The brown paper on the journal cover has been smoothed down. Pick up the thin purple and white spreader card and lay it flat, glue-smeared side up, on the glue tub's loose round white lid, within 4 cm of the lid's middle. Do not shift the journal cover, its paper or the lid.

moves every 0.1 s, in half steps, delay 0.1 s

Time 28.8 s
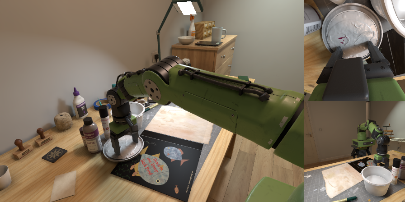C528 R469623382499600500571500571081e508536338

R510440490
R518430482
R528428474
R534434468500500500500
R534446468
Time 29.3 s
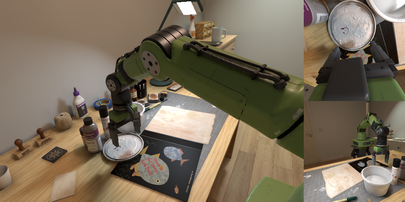C528 R473608379499600501571500571094e509519334

R530456470
R526466474
R520474482
R512484490
hold
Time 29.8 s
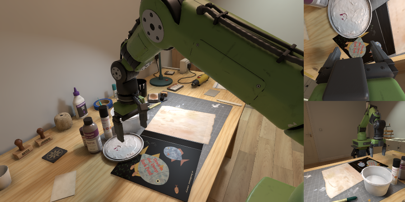C528 R480598372499600501571500571094e511504327

R502498498
hold
hold
hold
hold
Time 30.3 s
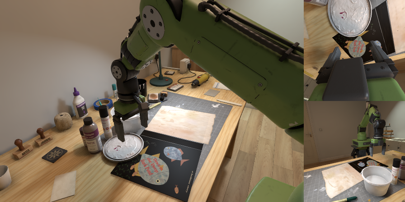C528 R480597371499600501571500571094e511503327

hold
hold
hold
hold
hold
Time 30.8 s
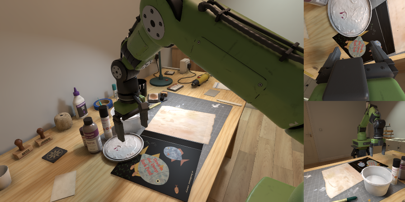C528 R480597371499600501571500571094e511503327

done
